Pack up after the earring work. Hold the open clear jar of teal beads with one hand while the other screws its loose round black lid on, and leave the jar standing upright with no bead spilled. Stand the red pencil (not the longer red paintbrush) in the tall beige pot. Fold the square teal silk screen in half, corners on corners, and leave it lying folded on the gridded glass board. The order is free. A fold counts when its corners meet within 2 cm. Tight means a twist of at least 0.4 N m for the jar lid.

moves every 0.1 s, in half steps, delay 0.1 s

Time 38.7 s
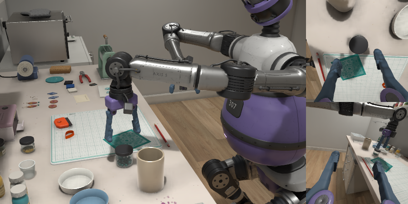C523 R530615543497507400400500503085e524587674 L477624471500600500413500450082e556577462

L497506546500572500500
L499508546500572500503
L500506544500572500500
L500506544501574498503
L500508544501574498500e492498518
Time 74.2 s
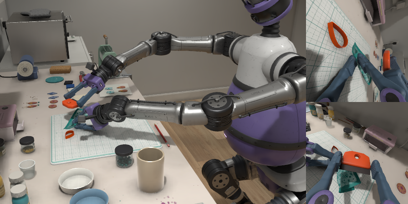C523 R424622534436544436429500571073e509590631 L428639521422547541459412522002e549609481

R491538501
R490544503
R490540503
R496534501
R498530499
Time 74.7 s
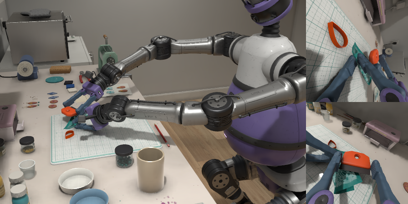C523 R422632535436544436429500571073e509595629 L428639521422547541458412522002e549608481

R498522499
R500518500
R499514502
R499512502
R500512500
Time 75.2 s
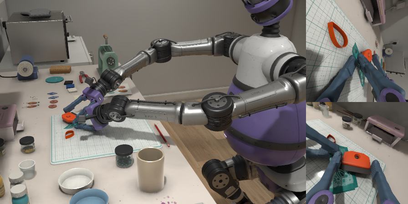C523 R422637535436544436429500571073e509598629 L428639521422547541459412522002e549608481

R500512500
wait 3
R500502500
L500502500500500500512
R500504500 L500496500
L498490499
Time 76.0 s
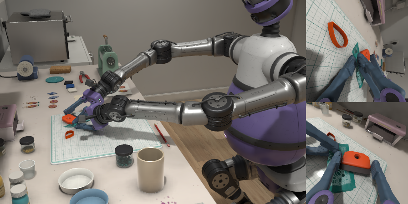C523 R422639535436543436429500571073e509599628 L428639521422547541459412522002e549609481

L499488497
hold
L506498496
L513498494e505494472
L516500491
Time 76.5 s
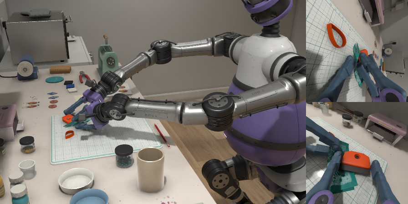C523 R422639535436544436429500571073e509599628 L429638521422547541458412522014e550607478

L518500491
L522498491
L525494487
L529490482
L534486480
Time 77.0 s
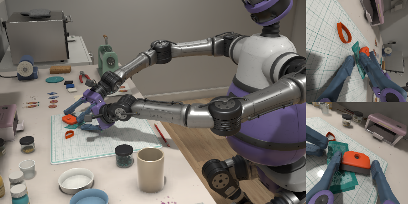C523 R422639535436544436429500571073e509599628 L436637517422547541459412522014e554606467

L533486484
L525490487
L515496494
L505498497
hold
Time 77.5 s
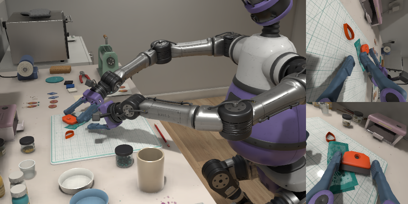C523 R422639535436544436429500571073e509599628 L442634514422547541459412522014e558604459

hold
R498500499500500500513
hold
R500500500
hold
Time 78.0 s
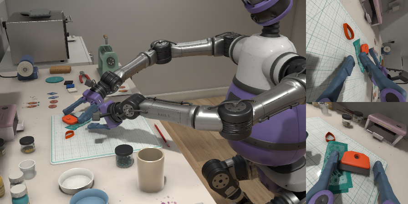C523 R421639535436544436429500571086e509599628 L441634514422547541459412522014e558604459

R502494501
R505486504
R508478509
R512476515e501480528
R521474520
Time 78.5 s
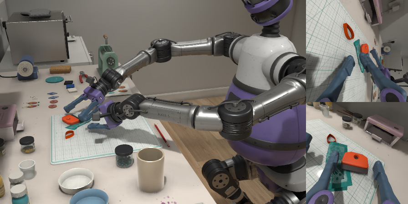C523 R423635536436543436429500571086e509597632 L441634514422547541458412522014e558605459

R528472529 L500500500
R531474532
R527476526
R518484517
hold
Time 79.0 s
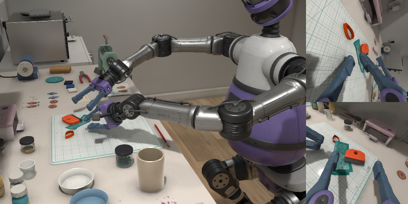C523 R430628543436543436429500571086e510594644 L441634514422547541459412522014e558605459

hold
R500502500
hold
R503498503 L505492497e503486492
R509494510 L513478494
R518490517 L519464487
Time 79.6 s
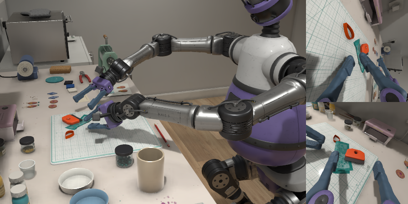C523 R431628544436544436429500571086e511594646 L442633514422547541458412522014e559602458

R522488522 L523458487
R526484528 L534466493499496491503
R531480532 L547486503497488478500
R535478533 L566502512495478465506
R537478536e516484546 L585508516493470451500e499446496
